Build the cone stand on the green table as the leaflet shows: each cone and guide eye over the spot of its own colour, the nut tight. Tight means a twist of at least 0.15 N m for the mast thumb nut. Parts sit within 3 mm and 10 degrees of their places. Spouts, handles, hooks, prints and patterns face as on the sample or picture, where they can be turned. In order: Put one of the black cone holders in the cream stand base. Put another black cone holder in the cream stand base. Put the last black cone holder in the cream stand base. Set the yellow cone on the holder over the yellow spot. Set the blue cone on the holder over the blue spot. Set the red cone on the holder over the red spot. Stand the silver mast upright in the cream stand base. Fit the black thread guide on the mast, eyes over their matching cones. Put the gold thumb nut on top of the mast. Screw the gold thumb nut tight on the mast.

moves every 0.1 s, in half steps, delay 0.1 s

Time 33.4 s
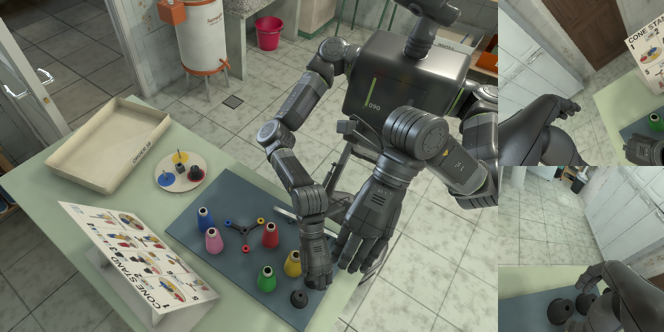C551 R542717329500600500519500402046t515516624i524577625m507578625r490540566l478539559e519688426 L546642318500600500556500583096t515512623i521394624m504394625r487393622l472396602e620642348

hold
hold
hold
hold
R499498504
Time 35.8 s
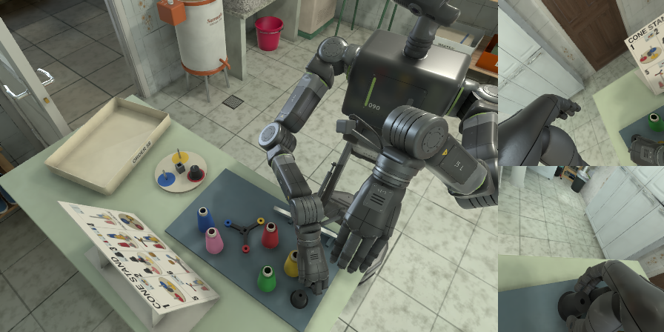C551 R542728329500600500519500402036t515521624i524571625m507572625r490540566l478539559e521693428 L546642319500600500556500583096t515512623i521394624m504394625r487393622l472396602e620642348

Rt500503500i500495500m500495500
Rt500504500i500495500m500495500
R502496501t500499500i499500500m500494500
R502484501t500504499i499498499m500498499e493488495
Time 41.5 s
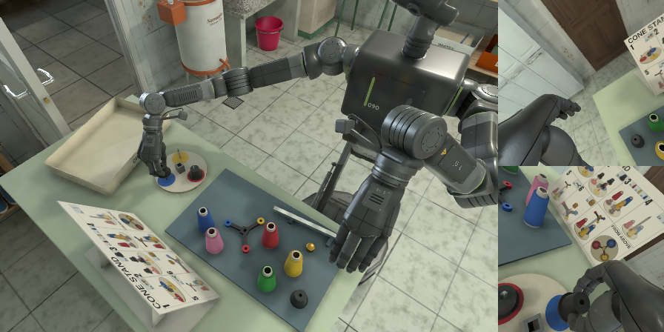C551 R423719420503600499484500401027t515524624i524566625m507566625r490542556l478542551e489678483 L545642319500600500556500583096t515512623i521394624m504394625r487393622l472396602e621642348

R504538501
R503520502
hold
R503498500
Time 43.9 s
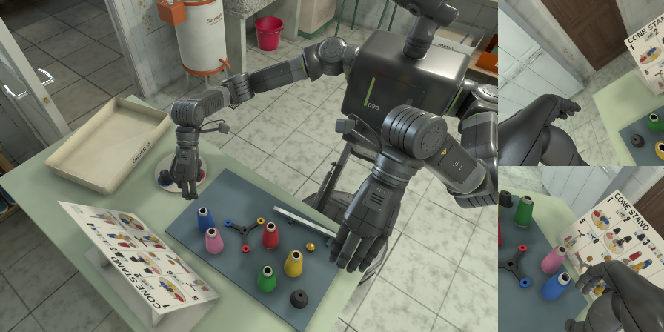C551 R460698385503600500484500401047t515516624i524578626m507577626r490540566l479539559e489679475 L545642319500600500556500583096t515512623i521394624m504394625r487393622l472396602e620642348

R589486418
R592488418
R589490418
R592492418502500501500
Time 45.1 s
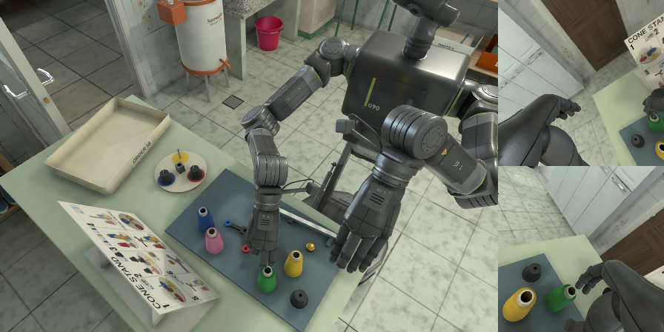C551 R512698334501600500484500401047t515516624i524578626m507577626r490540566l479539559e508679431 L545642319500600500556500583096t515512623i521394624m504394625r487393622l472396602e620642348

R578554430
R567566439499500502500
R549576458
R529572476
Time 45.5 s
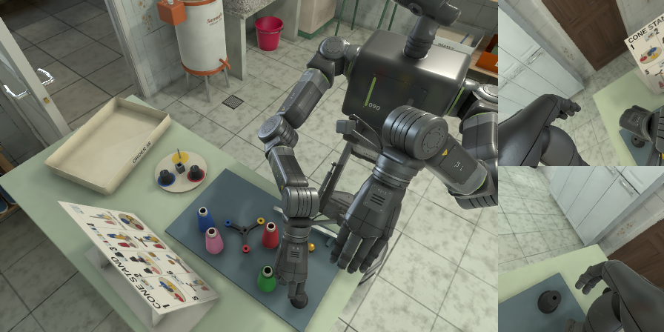C551 R526707321500600500484501401047t515516624i524578626m507577626r490540566l479539559e521679419 L546642319500600500556500583096t515512623i521394624m504394625r487393622l472396602e620642348

R510550492
R503518500
hold
hold
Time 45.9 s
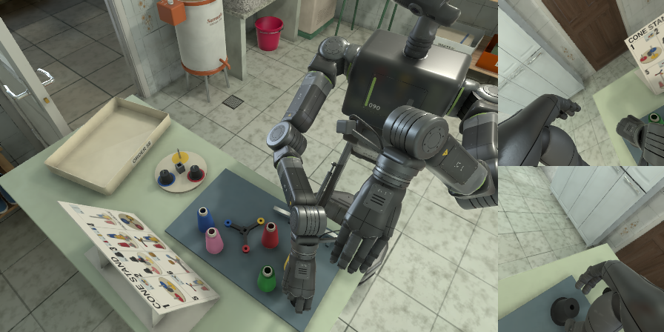C551 R532719316500600500484500401047t515516624i524578626m507577626r490540566l479539559e526682417 L546642319500600500556500583096t515512623i521394624m504394625r487393622l472396602e620642348

hold
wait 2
R497498505
hold
hold
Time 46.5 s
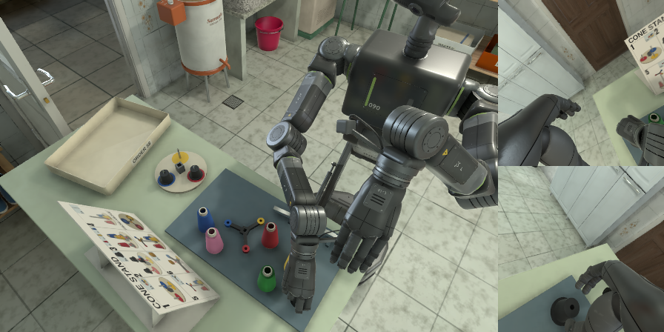C551 R531719316500600500484500401047t515516624i524578626m507577626r490540566l479539559e526683418 L546642319500600500556500583096t515512623i521394624m504394625r487393622l472396602e620642348

hold
R502512504
R502528504
R502536504
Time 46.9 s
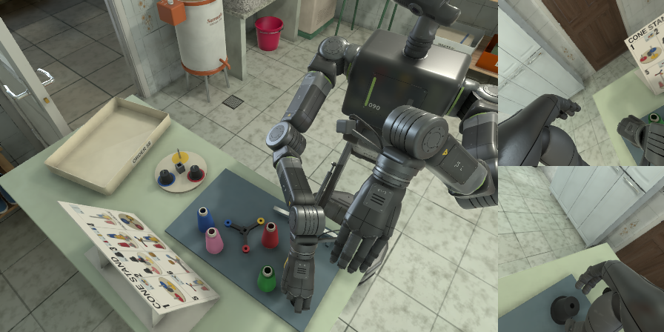C551 R531721316500600500484500401047t515516624i524578626m507577626r490540566l479539559e526683418 L546642319500600500556500583096t515512623i521394624m504394625r487393622l472396602e620642348

R502530501
R502522501
R500514503
R500504503
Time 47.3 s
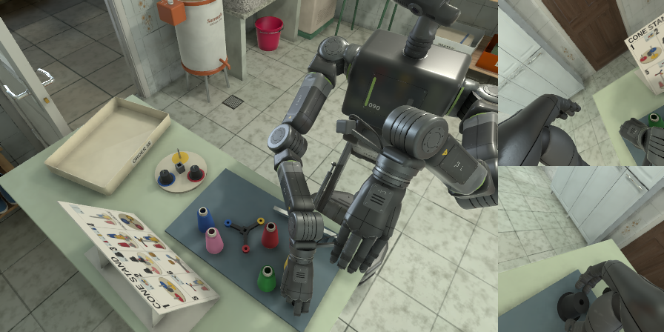C551 R531727316500600500484500401047t515516624i524578626m507577626r490540566l479539559e527686419 L546642319500600500556500583096t515512623i521394624m504394625r487393622l472396602e620642348

hold
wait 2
Rt500505500i500494500m500495500
hold
Rt500505500i500494500m500495500
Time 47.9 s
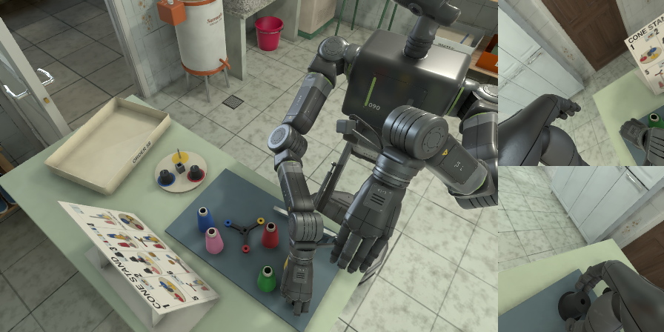C551 R531728316500600500484500401045t515517624i524576626m507576626r490540566l479539559e527686419 L546642319500600500556500583096t515512623i521394624m504394625r487393622l472396602e620642348

Rt500504500i500494500m500494500
Rt500504500i500494500m500494500
Rt500504500i500493500m500494500
Rt499500500i500493500m500499500
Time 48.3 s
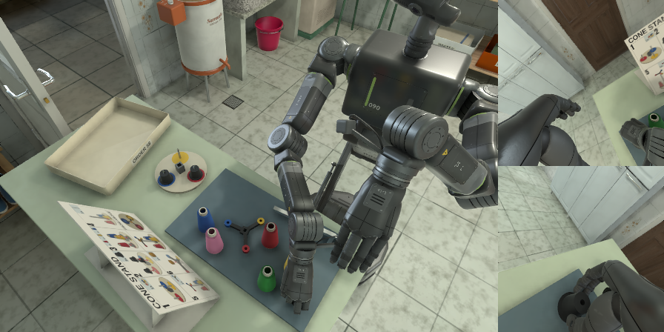C551 R531728316500600500484500401031t515522625i524568626m507569626r490540566l479539559e527686419 L546642319500600500556500583096t515512623i521394624m504394625r487393622l472396602e620642348

R500494503t500506499i500497499m500497499
R500480503t501515497i499495498m499494498r500500498l500501498
R500460503t503523494i498492497m499491496r500500497l501500497
R498430503t503523494i498490497m499490496l501500497
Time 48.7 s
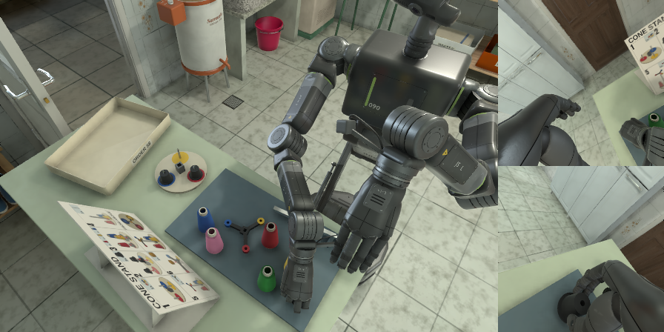C551 R531727317500600500484500401029t515523625i524566626m506567626r490540565l479539559e527686419 L546642319500600500556500583096t515512623i521394624m504394625r487393622l472396602e620642348

R494408513500504500500t502523494i498488497m500488496r500500497l501501497e476462496
R478398531500510500500t502522494r500500497l500500498
R462406554500516500500r500500497l500500498
R447422573500520500500i499488496r500500497l500500498
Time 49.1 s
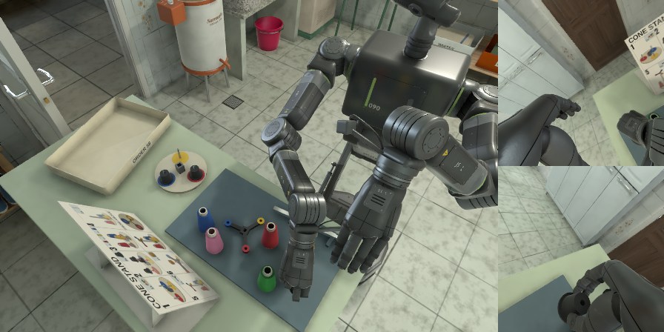C551 R528708320500600500480500402027t515524624i523565626m506566626r490540561l479539555e522680419 L546642318500600500556500583096t515512623i521394624m504394625r487393622l472396602e620642348

R437436583500524500500
R432450591503528500500r500501497l500501498
R432460591503528500500
R429468595501530498500
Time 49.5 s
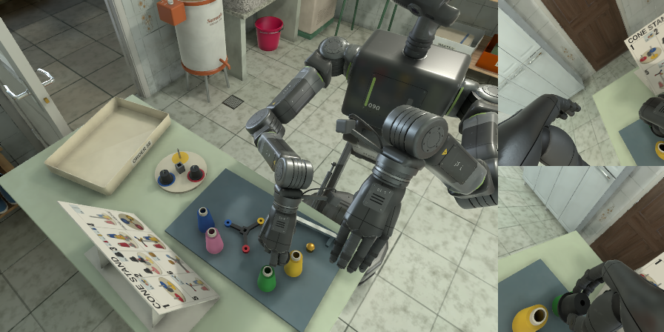C551 R516696336500600500463500407027t515524625i524565626m507566626r490541558l479540552e511679429 L545642319500600500556500583096t515512623i521394624m504394625r487393622l472396602e620642348

R428474596500530500500r499501499l500501499e449500569
R427480598502530501500
R427482598503530500500
R427488598501530498500r500501499
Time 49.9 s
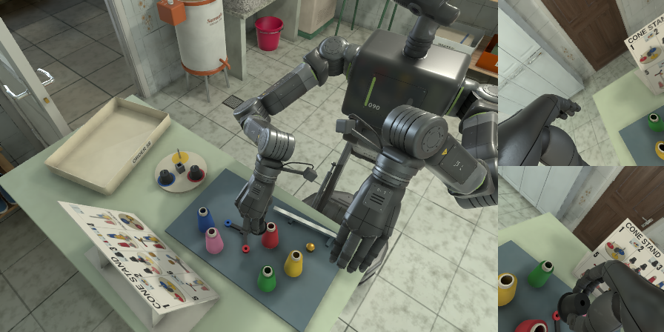C551 R503691353499600499447499415027t515524625i524565626m507566626r490542557l478541551e501680442 L545642319500600500556500583096t515512623i521394624m504394625r487393622l472396602e620642348

R428488596500530500500
R428494596502530501500
R429494595502530501500
R430498597503530500500
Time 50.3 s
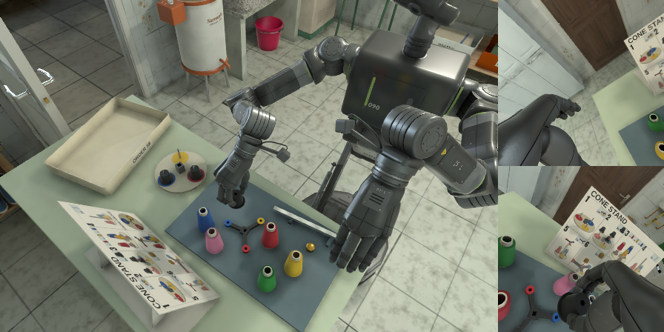C551 R486690375500600500429499430027t515524625i524565626m507566626r490543556l478541551e494681458 L545642319500600500556500583096t515512623i521394624m504394625r487393622l472396602e620642348

R430498597501530498500
R431502596500528500500e483490583
R429504595500528500500e487486586
R430506593502530501500
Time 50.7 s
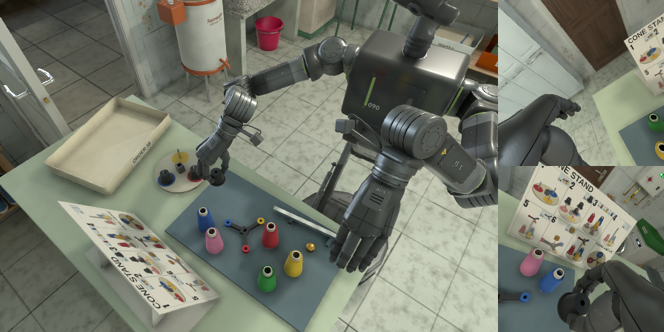C551 R471690394500600500416500446027t515524625i524565626m507566626r490543556l478541551e490680475 L545642319500600500556500583096t515512623i521394624m504394625r487393622l472396602e620642348

R429506595502530501500
R431512596502530501500
R432514594500530500500
R432518594500530500500
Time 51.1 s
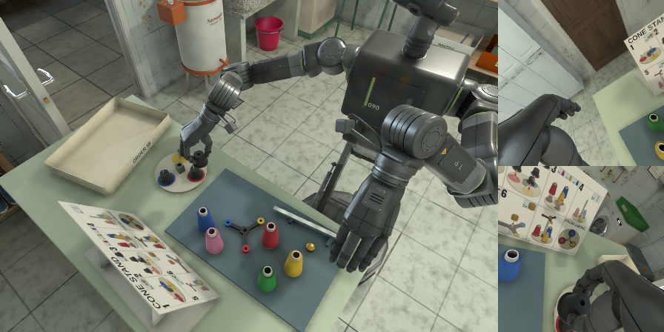C551 R457693413500600500407500465027t515524625i524565626m507566626r490543556l478541551e489677491 L545642319500600500556500583096t515512623i521394624m504394625r487393622l472396602e620642348

R430522593500528500500
R432528591502528501500
R433534592502528501500
R439544584502526501500e513466558
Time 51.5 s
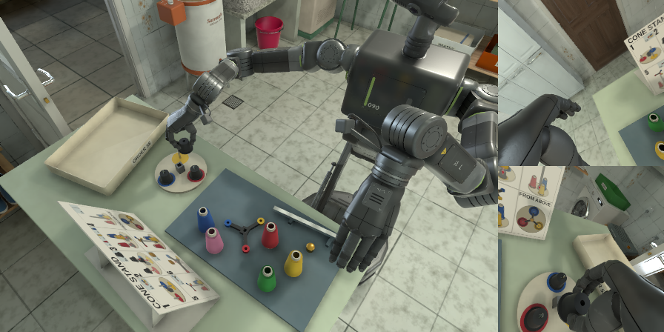C551 R442698432500600500401500484027t515524625i524565626m507566626r490543556l478541551e491673506 L545642319500600500556500583096t515512623i521394624m504394625r487393622l472396602e620642348

R445554576500524500500
R465558551500516500500
R484554526
R498532506500502503500
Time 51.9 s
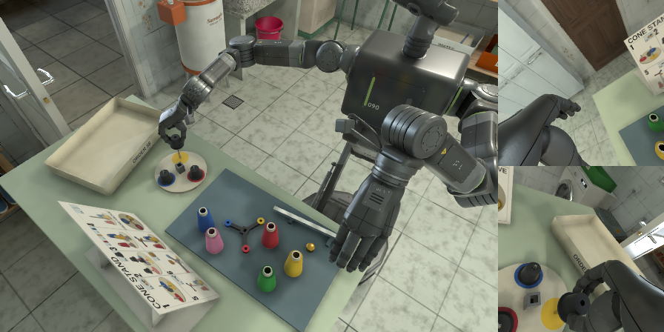C551 R432709445501600500400501498027t515524625i524565626m507566626r490543556l478541551e493667515 L545642319500600500556500583096t515512623i521394624m504394625r487393622l472396602e620642348

R502512501
hold
R504496501
hold
hold
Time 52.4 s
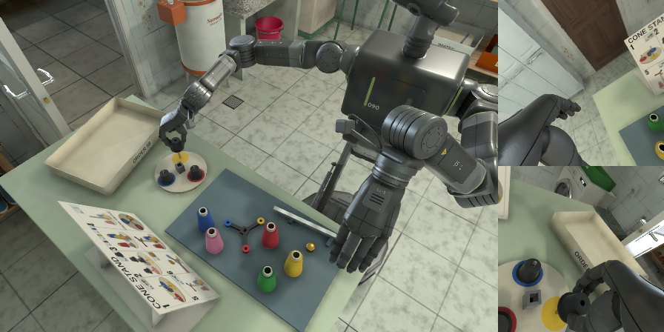C551 R432713445500600500400500498027t515524625i524565626m507566626r490543556l478541551e494668516 L545642319500600500556500583096t515512623i521394624m504394625r487393622l472396602e621642348

hold
R506496499
hold
hold
R503496500
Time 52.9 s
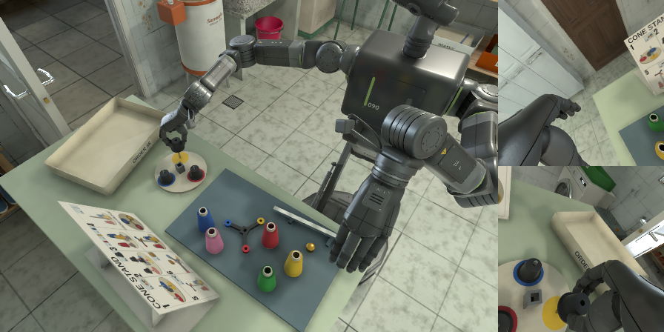C551 R432712445500600500400500498027t515524625i524565626m507566626r490543556l478541551e494668516 L545642319500600500556500583096t515512623i521394624m504394625r487393622l472396602e620642348

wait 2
R500502500501500498500
R500510500504500498500
R501520498
R500528500
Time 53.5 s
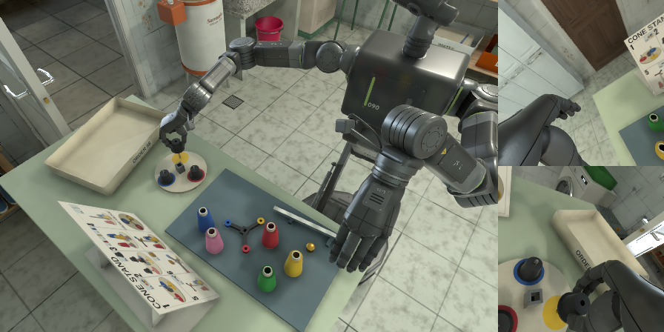C551 R432714445501600501400501498027t515524625i524565626m507566626r490543556l478541551e494669515 L545642319500600500556500583096t515512623i521394624m504394625r487393622l472396602e620642348

R502540501
R504548501
R504548501
R503540500t503523493r500501500
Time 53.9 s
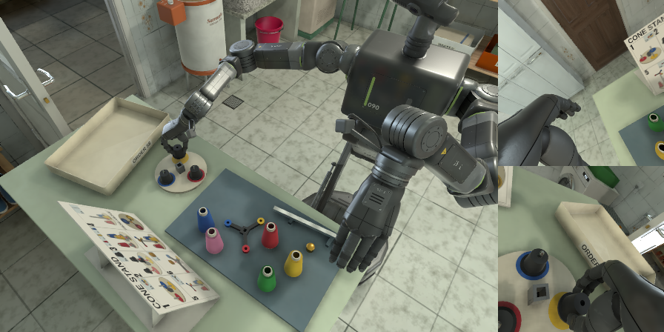C551 R432723445501600502400501498027t515524625i524565626m507566626r490543556l478541551e494672515 L545642319500600500556500583096t515512623i521394624m504394625r487393622l472396602e620642348

R503522500
hold
hold
hold
R503498500t501512497i499494498m500494498
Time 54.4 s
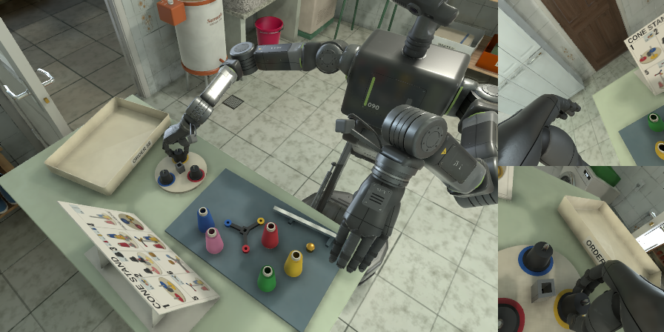C551 R432727445501600502400501498027t515524624i524565625m507566626r490543556l478541551e495674514 L545642319500600500556500583096t515512623i521394624m504394625r487393622l472396602e620642348

Rt499500500i500499500m500499500
Rt500499500i500501500m500501500
R503492500t500499500i500502500m500502500
R503466500t500499500i500502500m500502500
R507436497t500498500i500503500m500503500
R524414480500490500500t500493500i500510500m500509500r500498503l500500502
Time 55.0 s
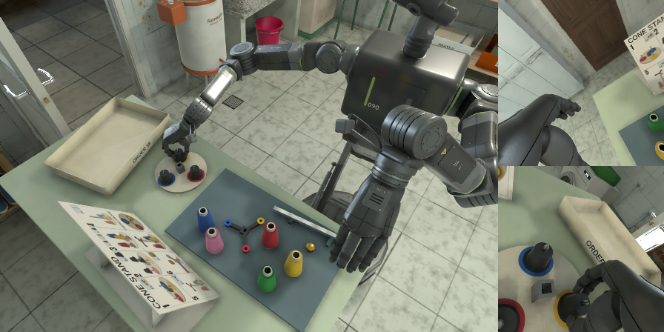C551 R432726445501600502400501498032t515522625i525567626m507569626r490543556l478541551e494674514 L545642319500600500556500583096t515512623i521394624m504394625r487393622l472396602e620642348

R544414458500480500500t500492500i499511500m500510500r500499503l500499503
R562426436500472500500t500495500r500498507l501498506
R571442423500468500500
R578454416500466500500r500500504l500500503
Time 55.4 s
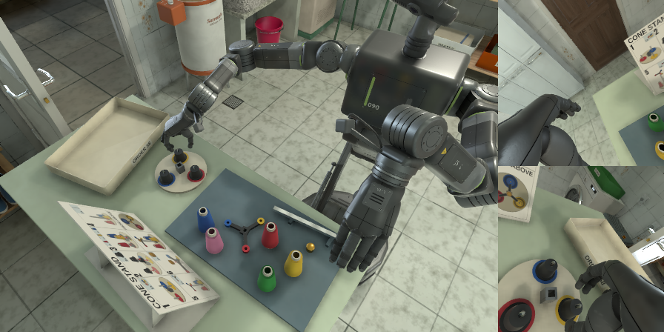C551 R439710437500600502401501487049t515514625i524578626m507579626r490542560l478540555e493671513 L545642319500600500556500583096t515512623i521394624m504394625r487393622l472396602e621642348

R579462414500464500500r500500502l500500502
R581468415498464499500m500500499r500500502l500500502
R581470415498462499500
R583472412498462499500r500499501
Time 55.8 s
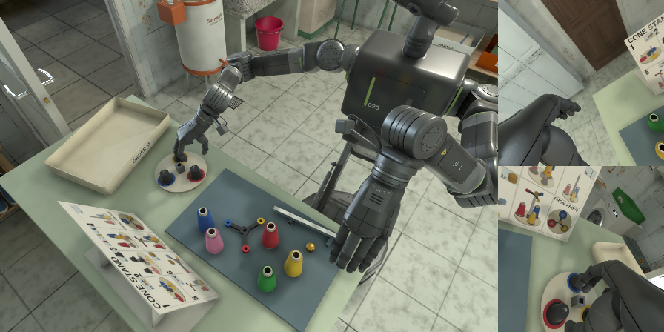C551 R452703422500600502406500466050t515514625i524579626m507579626r490541564l478539558e491677503 L545642319500600500556500583096t515512623i521394624m504394625r487393622l472396602e620642348

R583474412500462500500
R582478413500464500500e495514426
R583480412498462499500
R582482413498462499500
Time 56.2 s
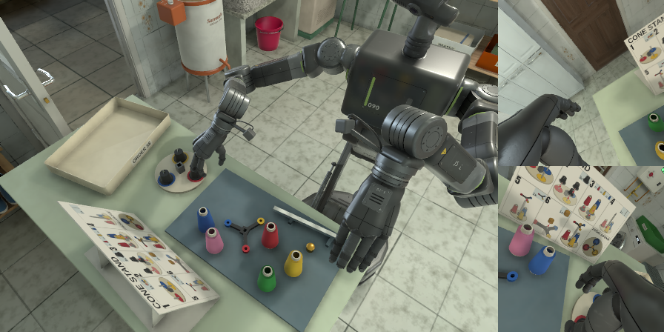C551 R470697402500600502420501440050t515514625i524579626m507579625r490540566l478539559e490681488 L545642319500600500556500583096t515512623i521394624m504394625r487393622l472396602e620642348

R583482412498462499500
R583486412500464500500
R583488412500464500500
R585490410498462499500
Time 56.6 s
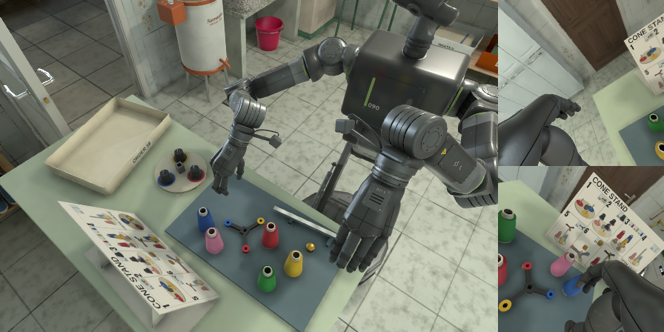C551 R486694384500600501438501422050t515514625i524579626m507579625r490540566l478539559e491683472 L545642319500600500556500583096t515512623i521394624m504394625r487393622l472396602e620642348

R583492412498462499500
R583496412498462499500
R582498413497462500500
R583502412497462500500
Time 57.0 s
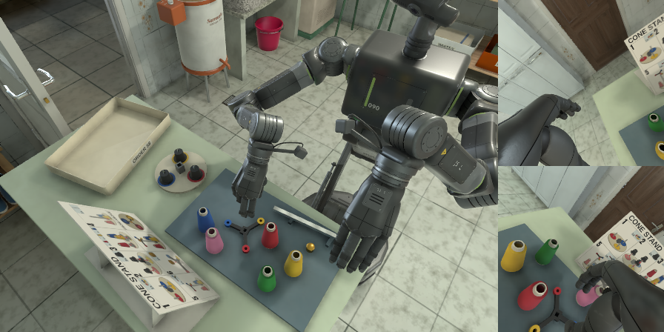C551 R503693366500600501461501408050t515514625i524579626m507579625r490540566l478539559e496684454 L545642319500600500556500583096t515512623i521394624m504394625r487393622l472396602e620642348

R583506412498464499500
R582514413498464499500
R577524417497464500500
R563540434497470500500e538502453
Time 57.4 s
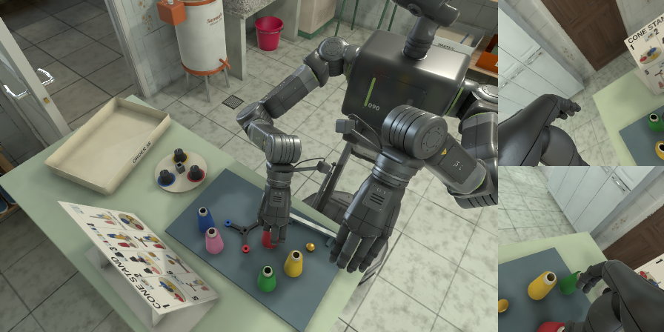C551 R519695348500600501486501401050t515514625i524579626m507579625r490540566l478539559e504683439 L545642319500600500556500583096t515512623i521394624m504394625r487393622l472396602e620642348

R544546455498480499500
R521532480
R508514496
R502500501499500502500
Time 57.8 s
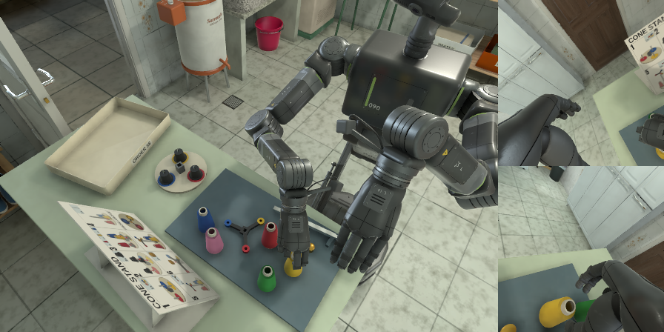C551 R529703338500600500501500400050t515514625i524579626m507579625r490540566l478539559e510684432 L546642319500600500556500583096t515512623i521394624m504394625r487393622l472396602e620642348

hold
hold
R500516503
R500536503
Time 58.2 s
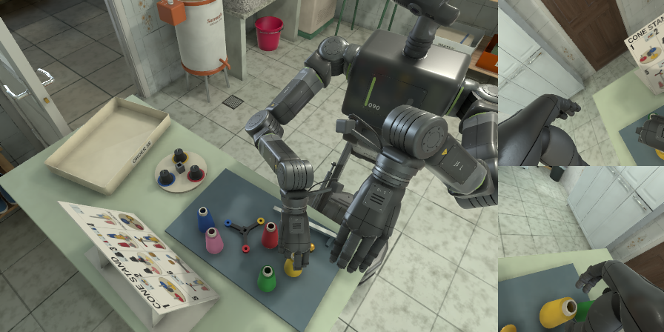C551 R529703338499600500502500400050t515514625i524579626m507579625r490540566l478539559e510684432 L546642319500600500556500583096t515512623i521394624m504394625r487393622l472396602e620642348

R499548504
R500542503
R500530503
R502518501
